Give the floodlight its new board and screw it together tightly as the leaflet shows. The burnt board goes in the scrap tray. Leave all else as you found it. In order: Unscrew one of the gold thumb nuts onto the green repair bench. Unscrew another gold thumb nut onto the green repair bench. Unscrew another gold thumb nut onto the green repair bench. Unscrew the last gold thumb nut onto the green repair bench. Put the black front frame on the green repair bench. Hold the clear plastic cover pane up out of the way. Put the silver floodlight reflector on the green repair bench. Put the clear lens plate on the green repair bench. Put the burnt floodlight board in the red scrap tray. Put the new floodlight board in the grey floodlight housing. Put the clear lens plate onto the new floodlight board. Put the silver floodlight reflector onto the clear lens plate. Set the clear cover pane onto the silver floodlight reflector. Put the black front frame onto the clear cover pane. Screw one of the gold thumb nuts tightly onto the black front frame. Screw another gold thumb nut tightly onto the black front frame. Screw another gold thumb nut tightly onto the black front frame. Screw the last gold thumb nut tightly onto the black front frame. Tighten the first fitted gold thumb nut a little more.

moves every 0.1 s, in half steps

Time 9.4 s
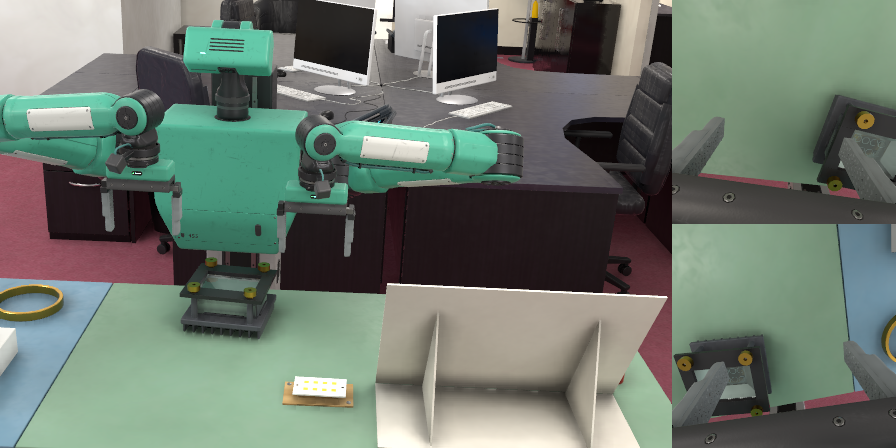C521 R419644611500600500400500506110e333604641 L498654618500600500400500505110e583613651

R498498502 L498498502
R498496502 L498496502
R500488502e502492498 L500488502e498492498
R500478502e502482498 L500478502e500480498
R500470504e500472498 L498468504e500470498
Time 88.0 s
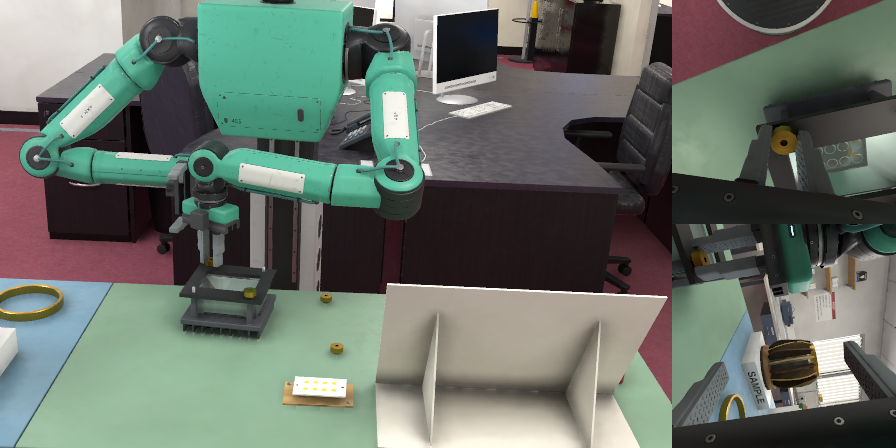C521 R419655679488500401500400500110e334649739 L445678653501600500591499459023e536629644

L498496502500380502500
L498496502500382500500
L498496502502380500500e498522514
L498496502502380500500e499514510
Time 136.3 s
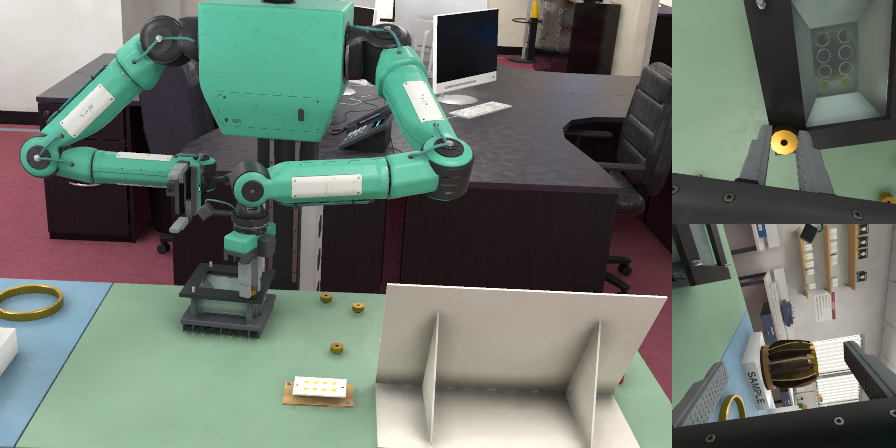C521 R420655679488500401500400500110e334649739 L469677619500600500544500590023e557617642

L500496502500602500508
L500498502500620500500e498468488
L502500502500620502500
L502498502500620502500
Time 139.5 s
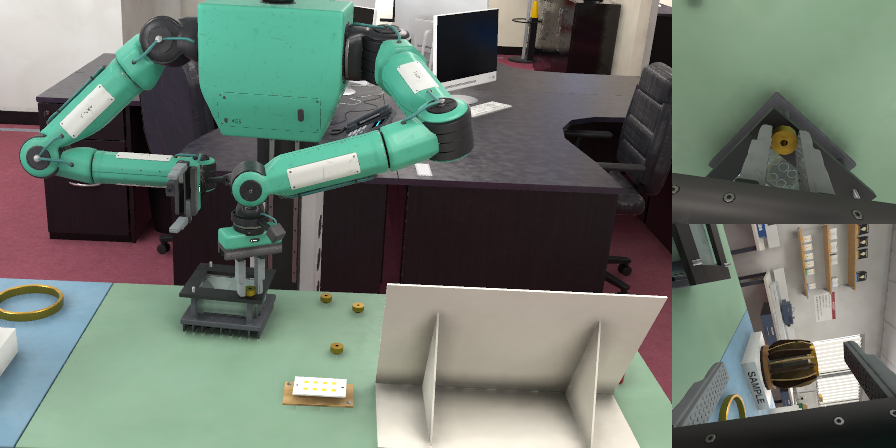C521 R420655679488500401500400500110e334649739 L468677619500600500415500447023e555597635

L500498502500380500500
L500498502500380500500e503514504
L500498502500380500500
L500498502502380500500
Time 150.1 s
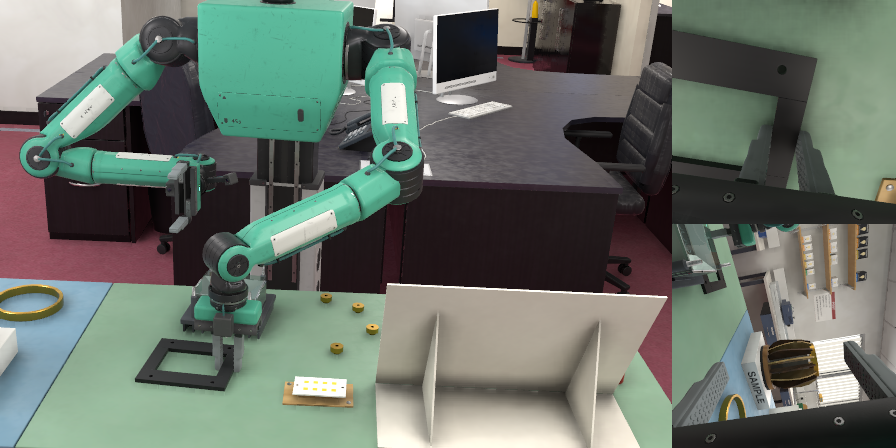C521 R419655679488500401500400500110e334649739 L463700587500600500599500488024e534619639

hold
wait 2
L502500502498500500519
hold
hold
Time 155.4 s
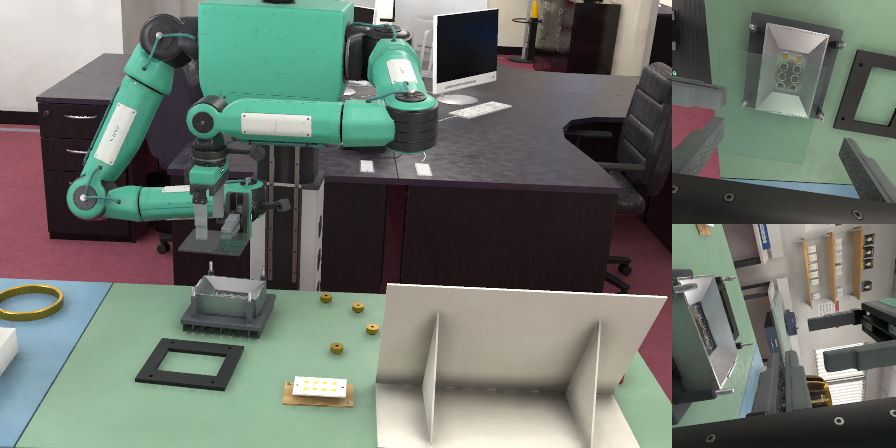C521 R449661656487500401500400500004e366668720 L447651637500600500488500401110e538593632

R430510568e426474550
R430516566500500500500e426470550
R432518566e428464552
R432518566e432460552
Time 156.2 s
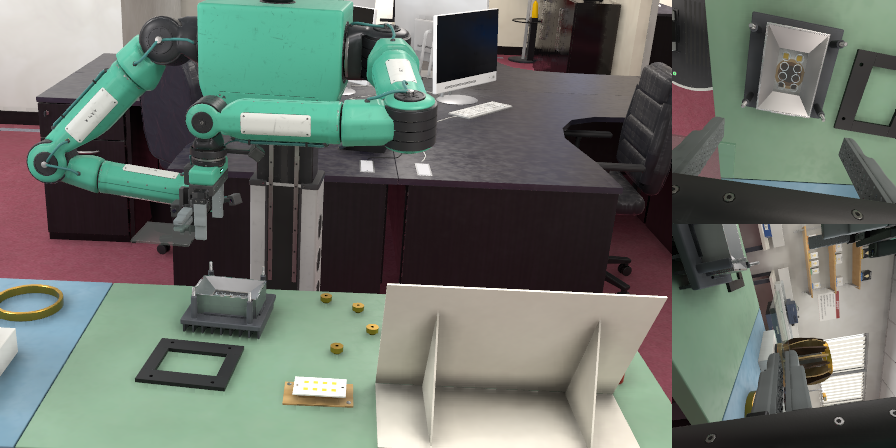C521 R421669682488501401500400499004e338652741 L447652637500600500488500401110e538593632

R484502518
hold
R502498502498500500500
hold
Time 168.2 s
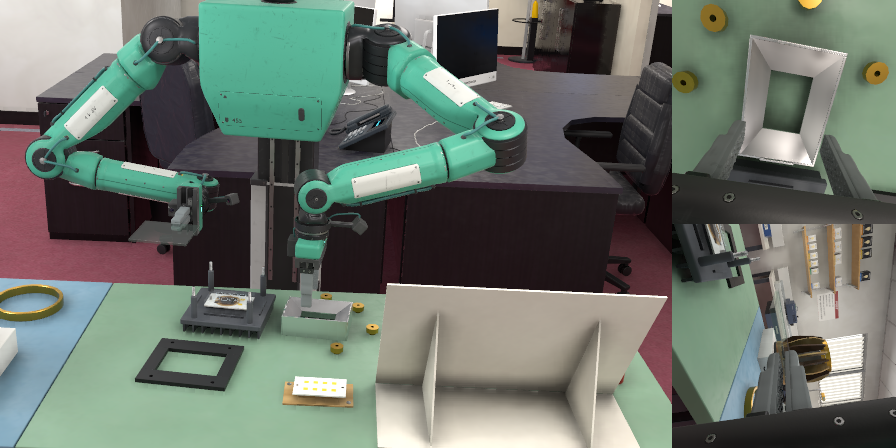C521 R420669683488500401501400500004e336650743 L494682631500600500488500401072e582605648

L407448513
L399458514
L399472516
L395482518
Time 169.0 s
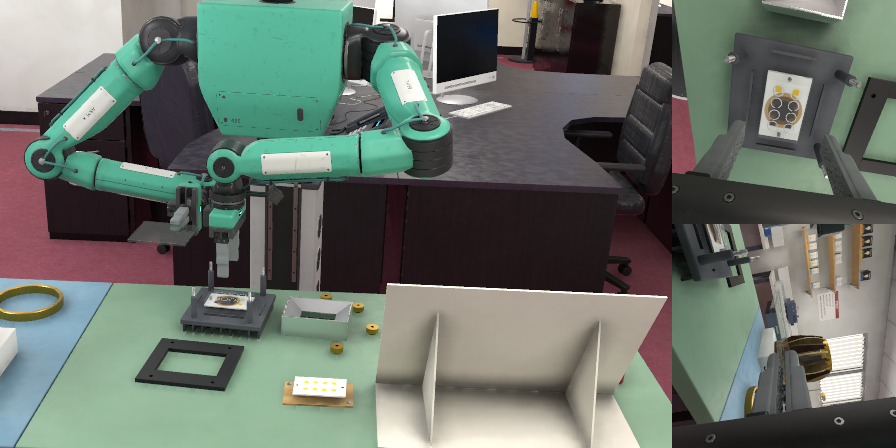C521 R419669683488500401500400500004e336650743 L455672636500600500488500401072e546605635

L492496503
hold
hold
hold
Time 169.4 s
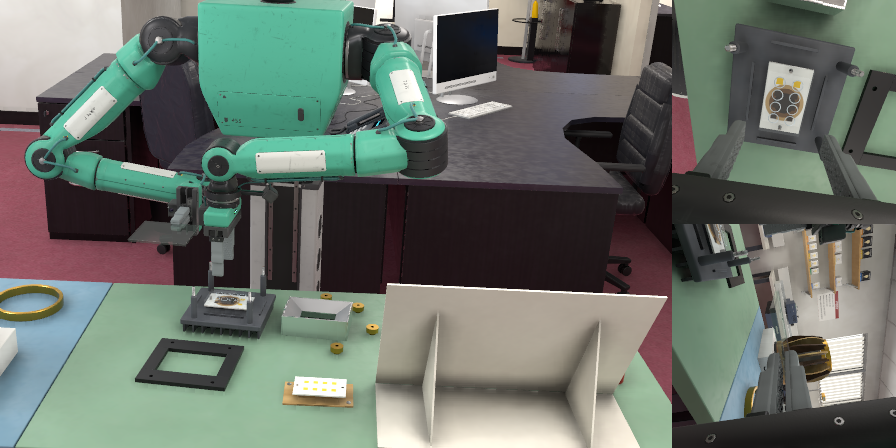C521 R419669683488500401501400500004e336650743 L453671636500600500488500401072e544605635

hold
hold
L504500501
hold
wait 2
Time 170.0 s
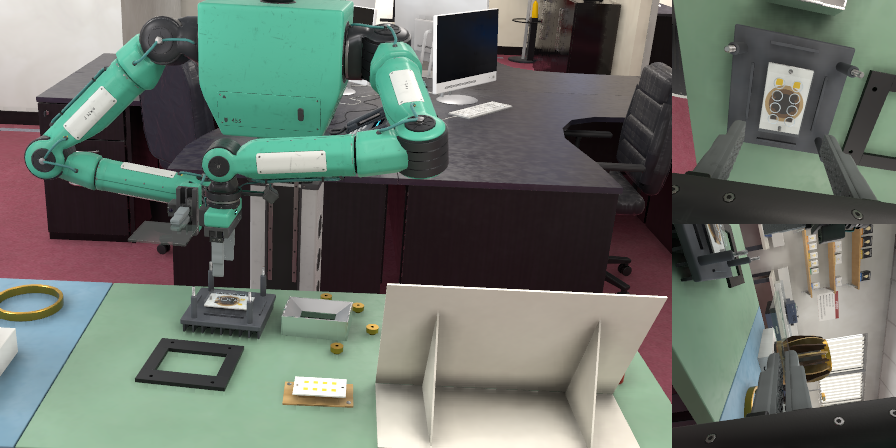C521 R419669683488500401500400500004e336650743 L454672636500600500488500401072e545605635

L514516502500502500500
L524538501
L520560499
L508572501
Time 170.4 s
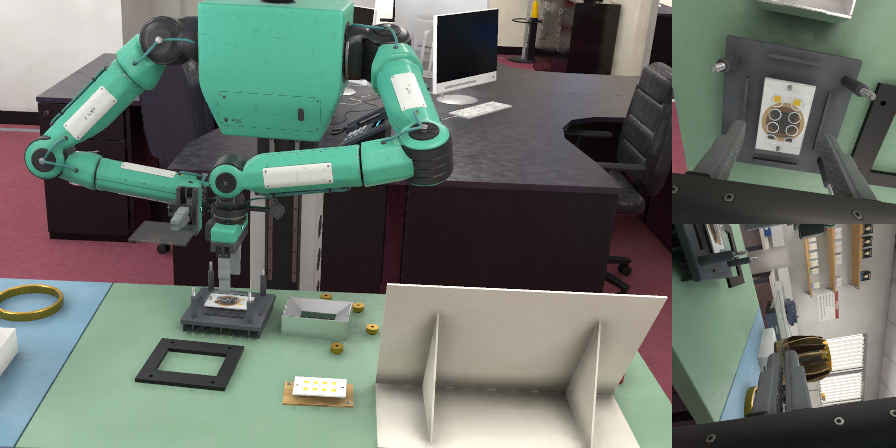C521 R419669683488500401501400500004e336650743 L457681635500600500487500401072e547609637

L502562502
L500542502
L500520502500500500500
hold
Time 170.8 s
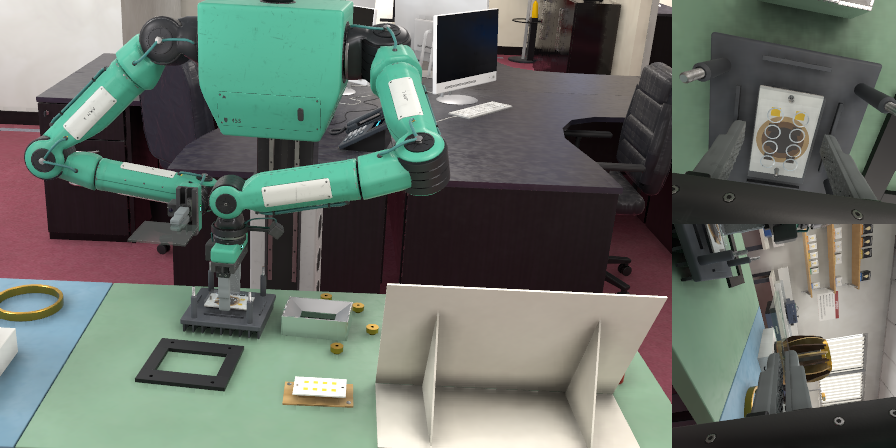C521 R419669683488500401500400500004e336650743 L457690636500600500487500401072e546614638

hold
L502498502500500500460
L502498502500500500460
L502498502500500500460
L502498502500500500460
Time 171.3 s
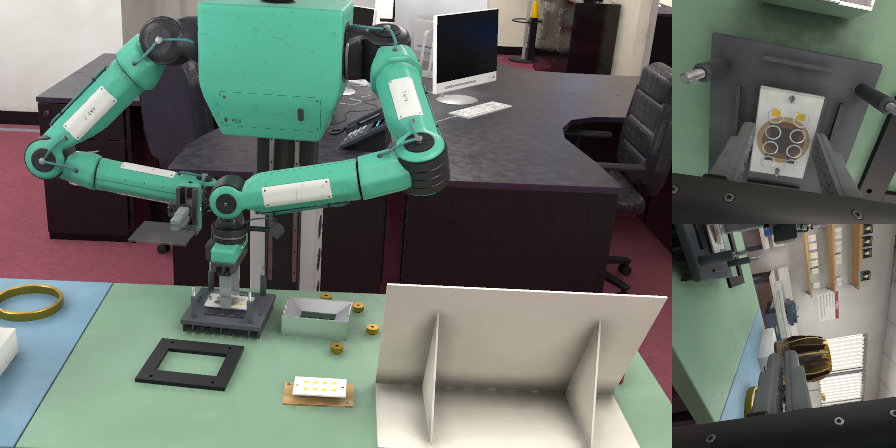C521 R419669683488500401500400500004e336650743 L457690636501600500487500401055e546614638

L502498502500500500490
L500496502500500502490
L500496502500500502490
L502498502
hold
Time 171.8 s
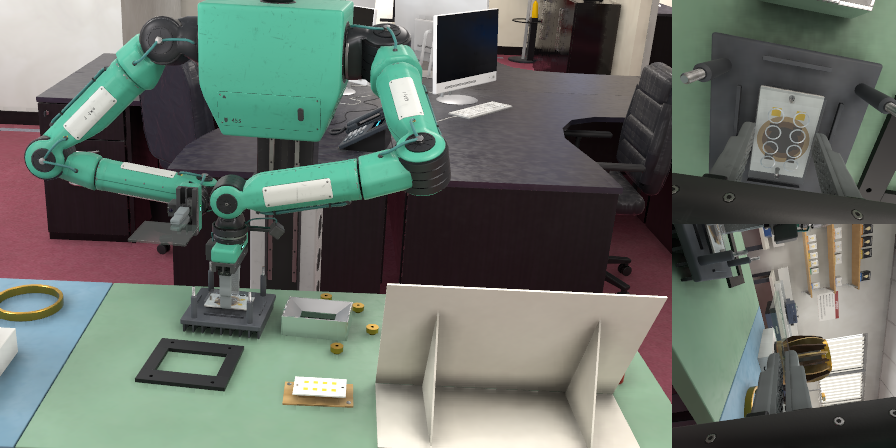C521 R419669683488500401500400500004e336650743 L457689636500600501487501401055e546614638

hold
hold
L502474502
L502446502
L502422500
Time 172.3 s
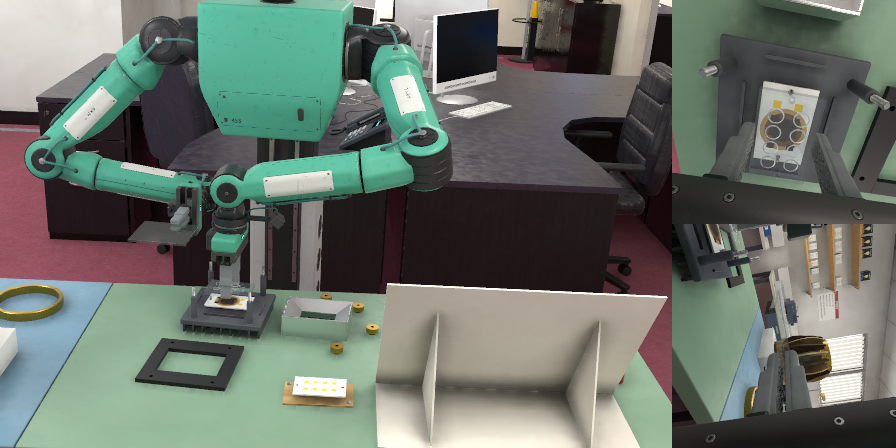C521 R419669683488500401500400500004e336650743 L457682636500600500487500401055e547612637

L506412497
L518422481500500498500
L533446463
L549472443
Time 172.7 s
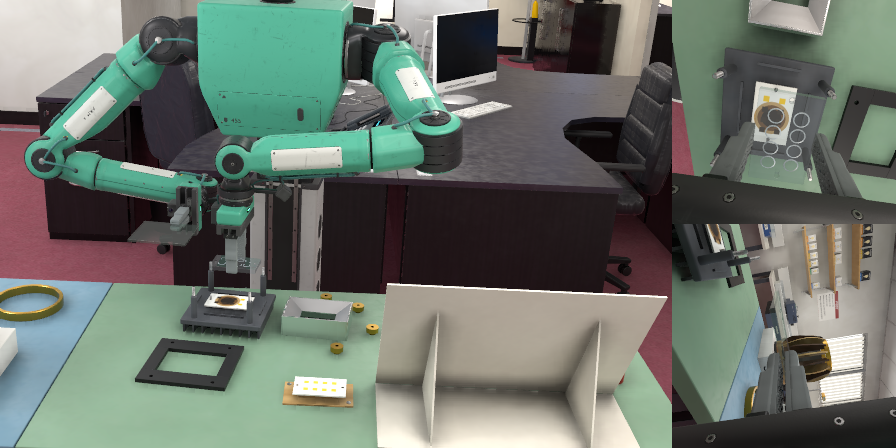C521 R419669683488500401500400500004e336650743 L462668630500600500487500401055e551603636

L561492429
L565506425
L564514423498498500500
L563518425
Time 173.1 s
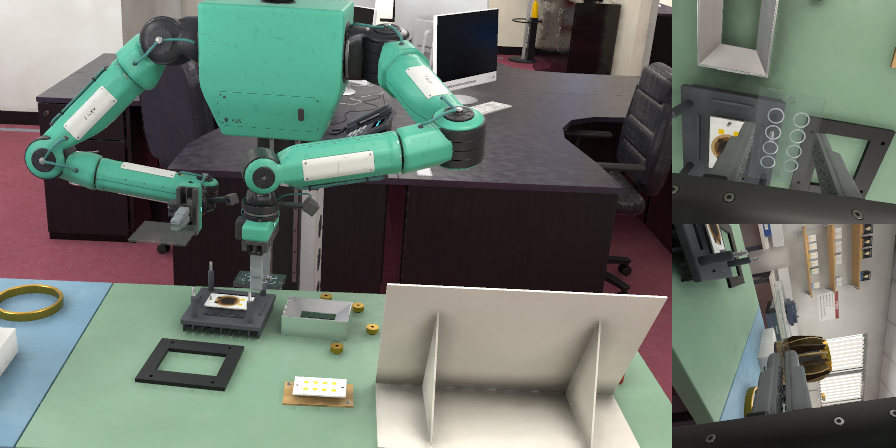C521 R419669683488500401501400500004e336650743 L476670613500600500488500401055e562601638

L559522431
L545536447
L532556465
L523576477
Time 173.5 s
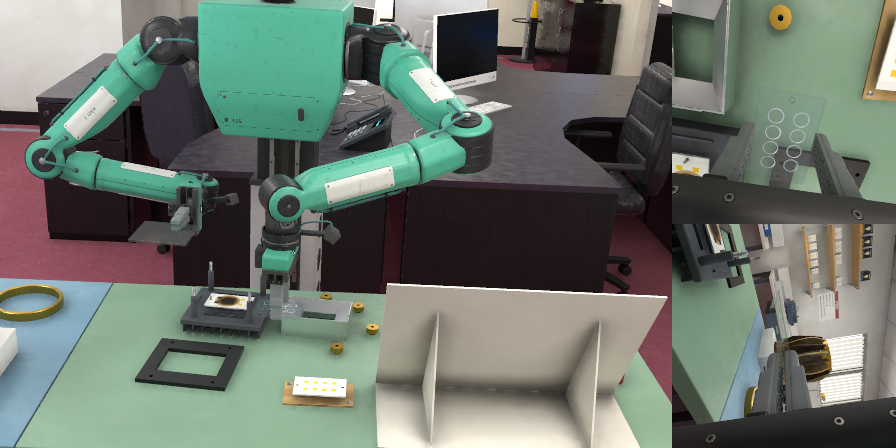C521 R419669683488500401501400500004e336650743 L485680603500600500488501401055e566604640

L518586481498500500500
L512586486
L509572491
L505550495
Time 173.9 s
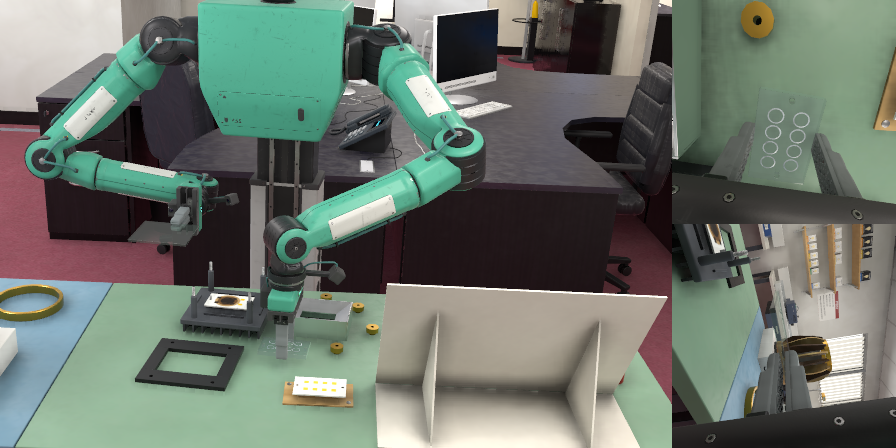C521 R419669683488500401501400500004e336650743 L487697600500600500488500401055e564612642

L504530499
L502512502
hold
hold
hold
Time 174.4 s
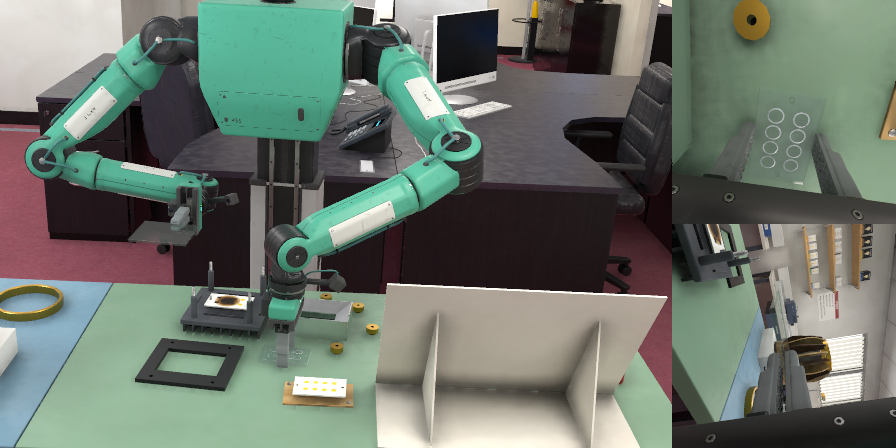C521 R419669683488500401501400500004e336650743 L488700599500600500488500401055e563614642

L500502502500500500517
hold
L500500502
hold
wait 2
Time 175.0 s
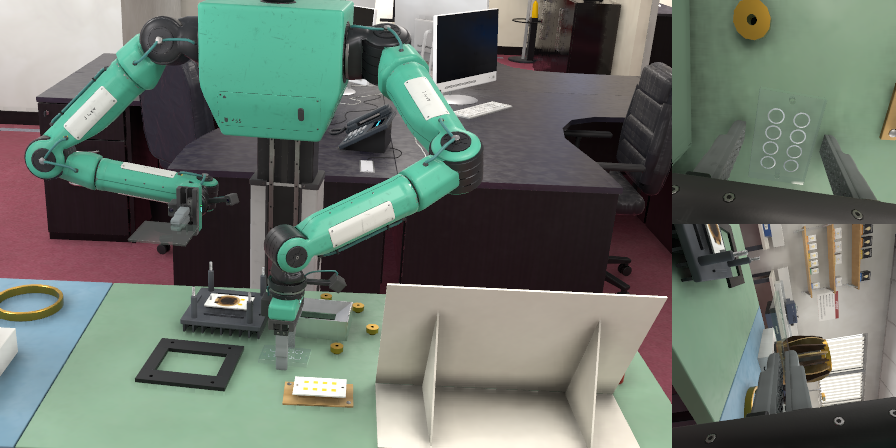C521 R419669683488500401501400500004e336650743 L487700600500600500488500401072e563614642

L497476506
L490450513500500500494e505472491
L479428525
L469418537
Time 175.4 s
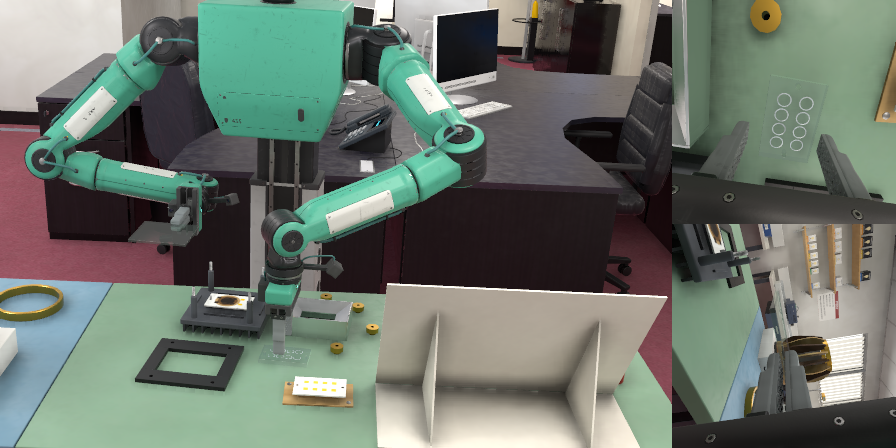C521 R419669683488500401501400500004e336650743 L485691602500600499488500401066e564609641

L465414543
L464418545
L457442552
L449466559
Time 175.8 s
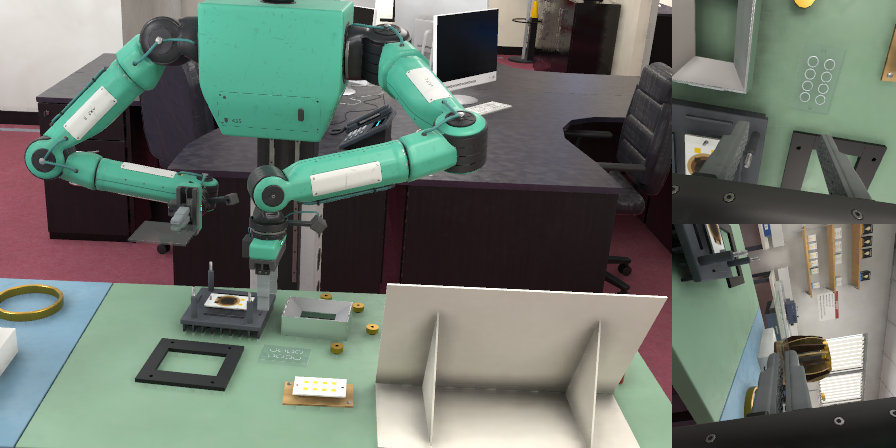C521 R419669683488500401501400500004e336650743 L476675612500600499488499401066e562603639

L441484569
L435494575
L434498580
L437498575
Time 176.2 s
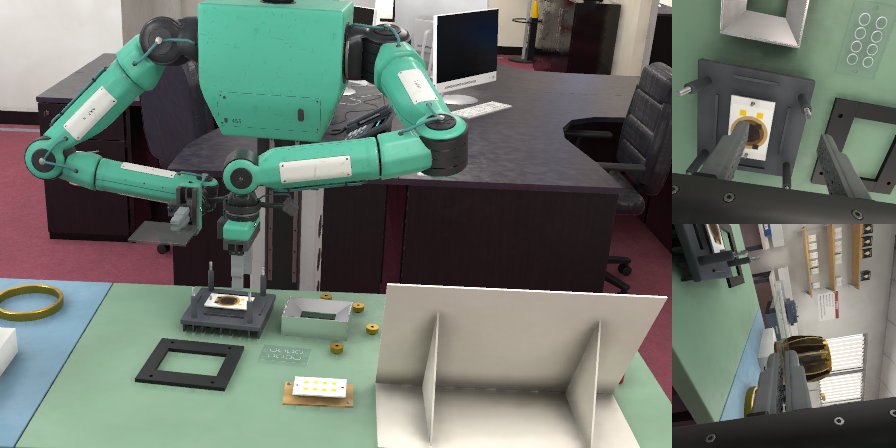C521 R419669683488500401500400500004e336650743 L462673627500600499488500401066e552605636

L449498559500500502500
L465500541
L485500522
hold
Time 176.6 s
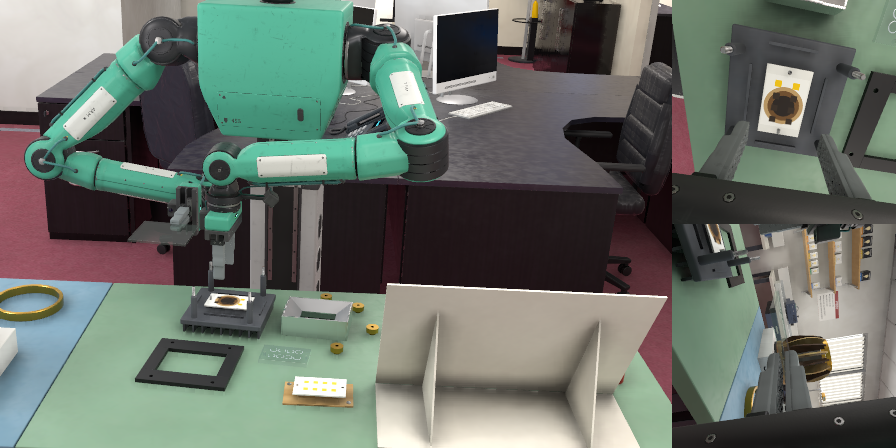C521 R419669683488500401500400500004e336650743 L454673636500600499488499401066e545607636

L502498502
hold
L502502502
L512518500
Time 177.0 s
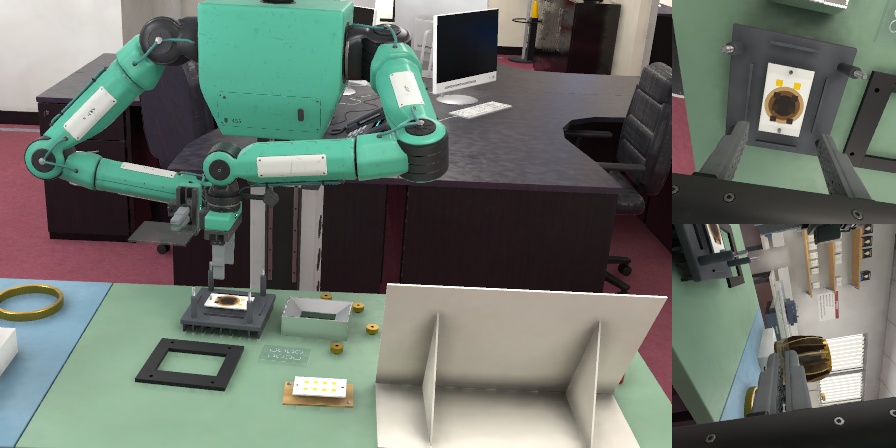C521 R419669683488500401500400500004e336650743 L454673636500600500488500401066e545607636

L522538499502502500500
L520558501
L508570501500500500500
L502562502
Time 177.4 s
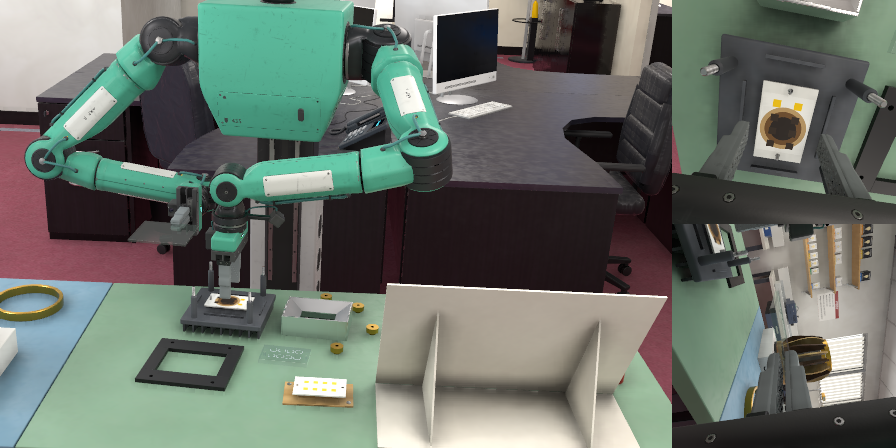C521 R419669683488500401501400500004e336650743 L457683635500600501487501401066e547613638

L500540502
L500518502
hold
hold
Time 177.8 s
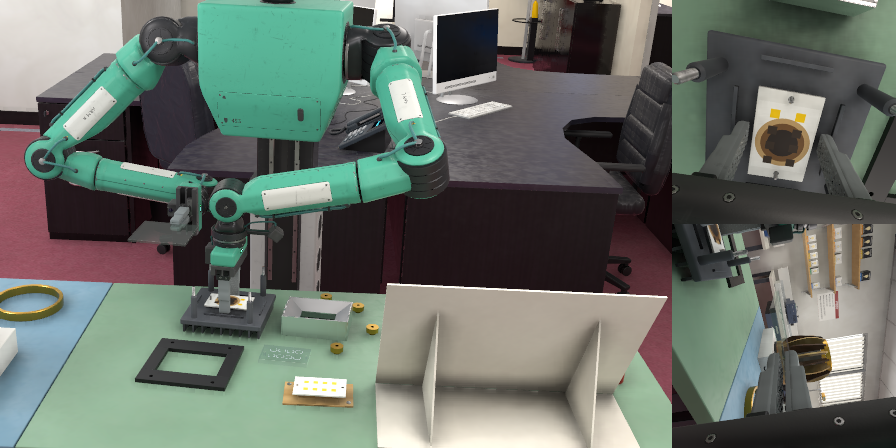C521 R419669683488500401500400500004e336650743 L457691635500600500488500401066e546616639

L502498502500500500460
L502498502500500500460
L502498502500500500460
L502498502500500500490
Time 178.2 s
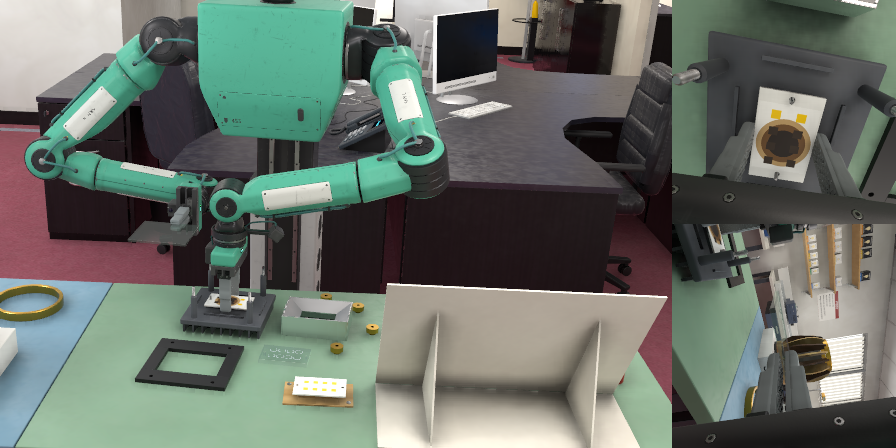C521 R419669683488500401500400500004e336650743 L457691636500600501487501401055e546616639

L502498502500500500490
L502498502498500500490
hold
hold
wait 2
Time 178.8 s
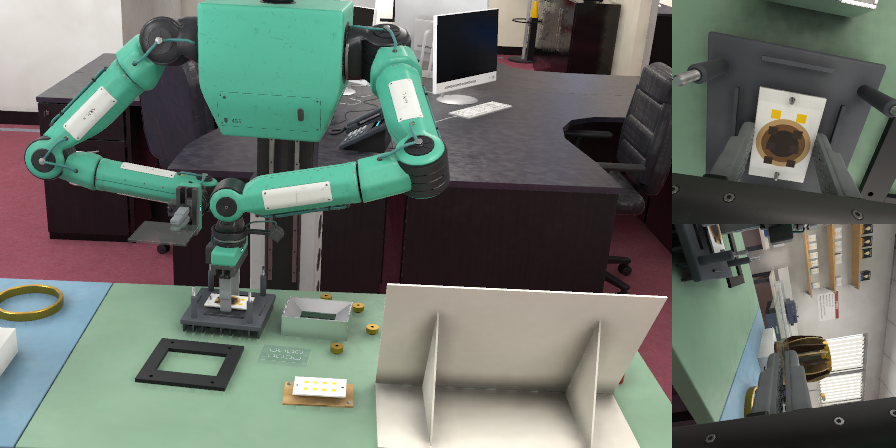C521 R419669683488500401500400500004e336650743 L457691635500600500487500401055e546616639

L500472502
L502442502
L504416499
L508408501
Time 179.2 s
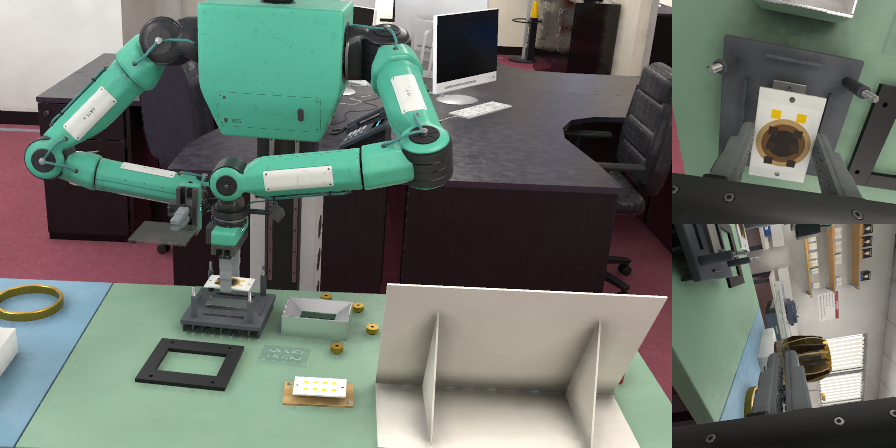C521 R419669683488500401500400500004e336650743 L457681635500600500487500401055e547611637

L532420496
L561446490502500500500e559462502
L587472484e582470513
L601492482
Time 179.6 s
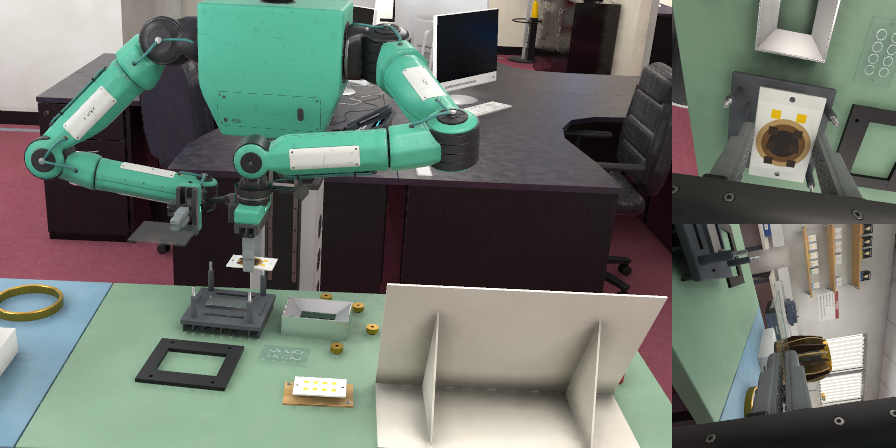C521 R419669683488500401500400500004e336650743 L468668633500600500487500401055e559602638

L606502482
L605506482
L606506482
L606508482
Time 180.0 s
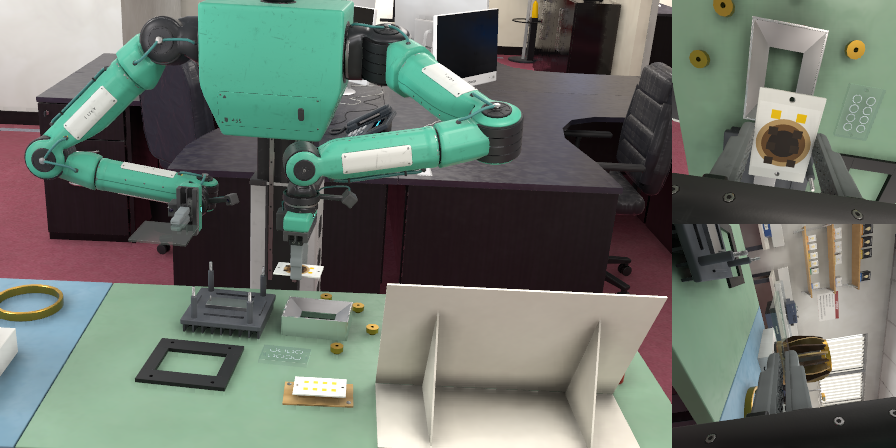C521 R419669683488500401501400500004e336650743 L494670629500600500487500401055e580600646

L605508482
L605506482
L606506480
L604506480e566480554
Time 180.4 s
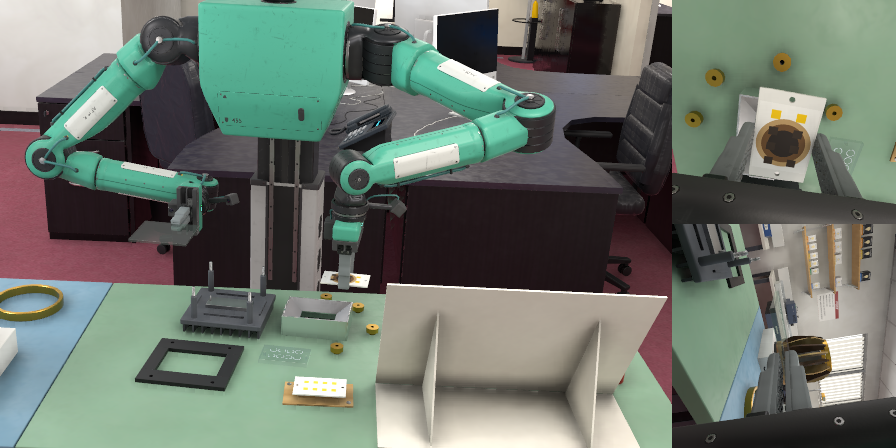C521 R420669683488500401501400500004e336650743 L517672625500600501487501401055e598598658

L606506482e562480556
L605506482e556484557
L605508482e550486556
L604506480e543486553
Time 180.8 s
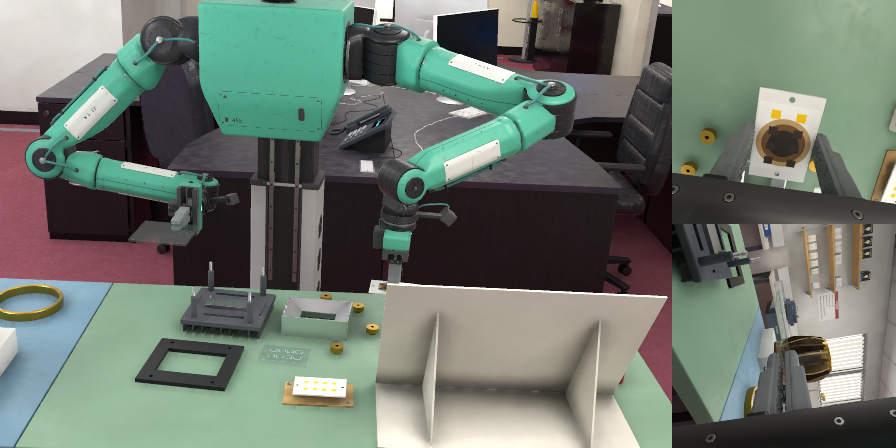C521 R420669683488500401501400500004e336650743 L540673621500600501487501401055e610594671

L605506482e539486551
L605506482
L603506482
L604506480
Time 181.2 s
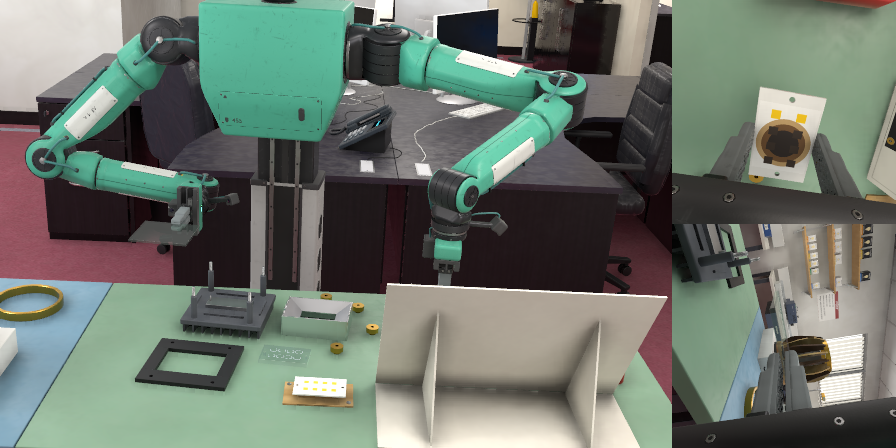C521 R420669683488500401501400500004e336650742 L562675617500600501487501401055e618591682

L602506480
L603506482
L603506482
L605504482
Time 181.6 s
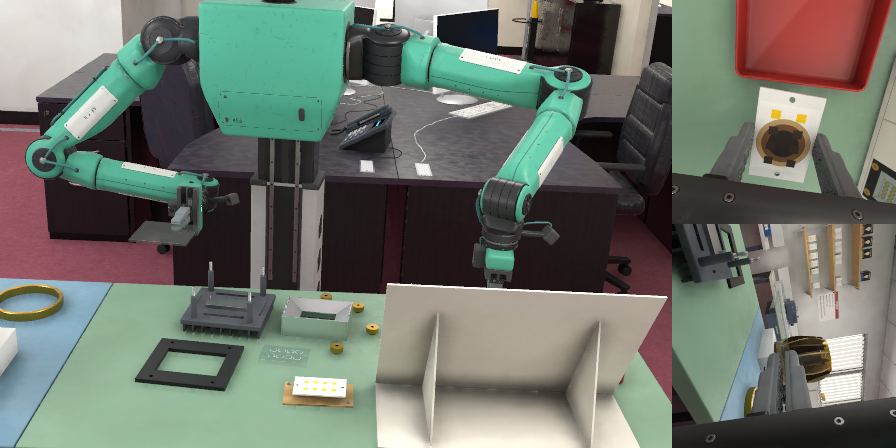C521 R420669683488500401501400500004e336650742 L583677614500600501487501401055e622590690

L603504482
L603506482
L601506482e503492506
L599504483498500498500
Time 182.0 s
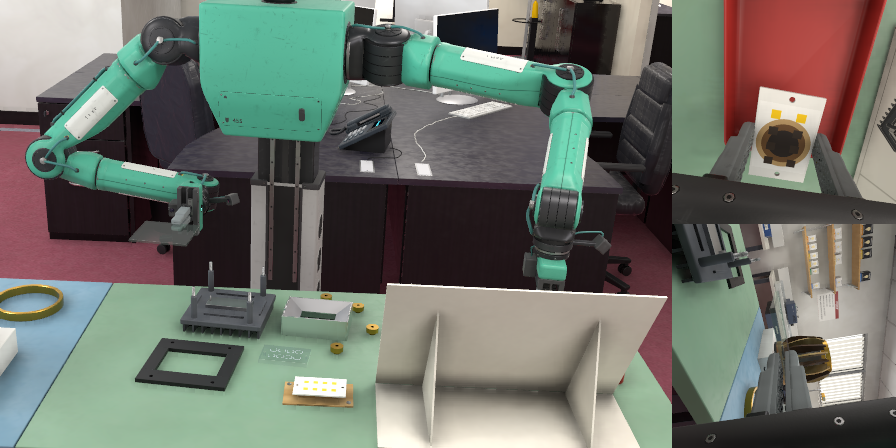C521 R420669683488500401501400500004e336650742 L608679609499600501487501401055e623589693

L579502485
L555502493
L528498496
hold
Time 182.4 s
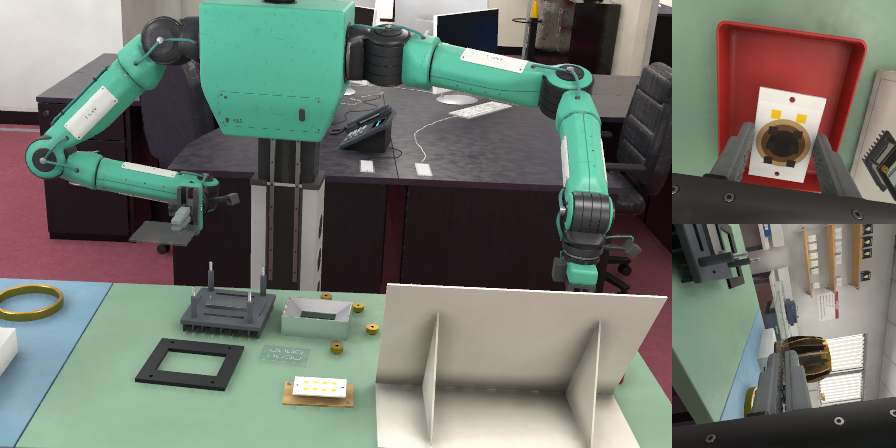C521 R420669683488500401501400500004e336650742 L619679607500600500487500401055e623589692

hold
hold
L498498502
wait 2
L496496503
hold
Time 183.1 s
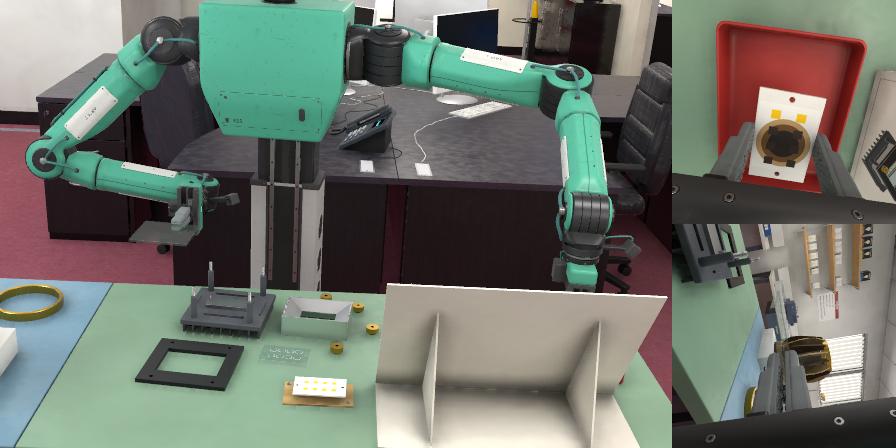C521 R420669683488500401501400500004e336650742 L619680607500600500487500401055e623589692

hold
hold
L498524502
L498552502
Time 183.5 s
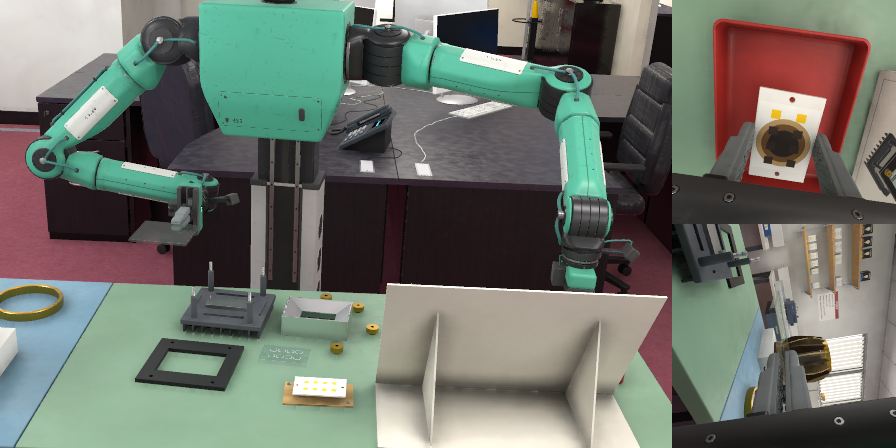C521 R420669683488500401501400500004e336650742 L618683608500600500487500401055e623590692

L496572503
L498576502
L496562503498500500500
L499538504
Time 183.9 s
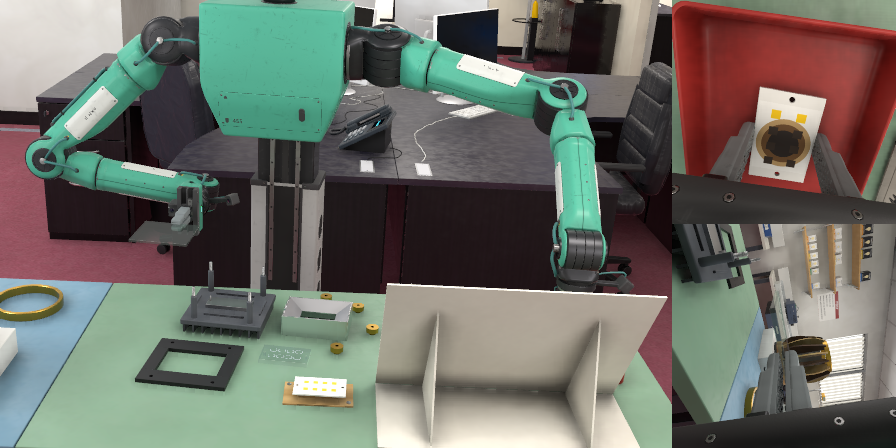C521 R420669683488500401501400500004e336650742 L618698607500600500487500401055e620596687

L499514504
hold
hold
hold
L499504504500500502511
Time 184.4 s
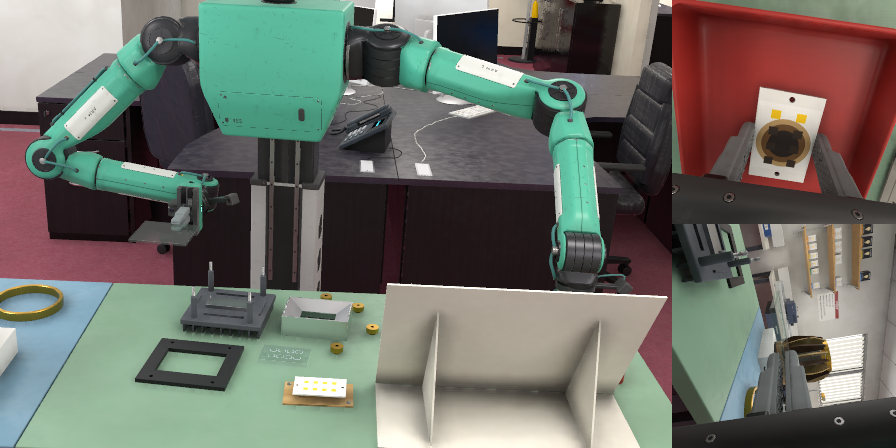C521 R420669683488500401501400500004e336650742 L618698607500600500487500401055e620596686

hold
hold
hold
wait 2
L499476504
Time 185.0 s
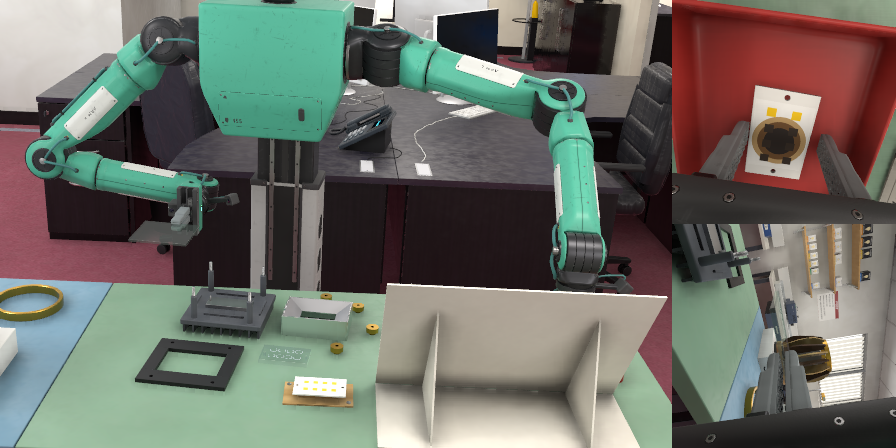C521 R420669683488500401501400500004e336650742 L618698607500600500487500401066e620597686

L497450504500500500512
L478434505500498500500
L450436507
L422454508500498500500
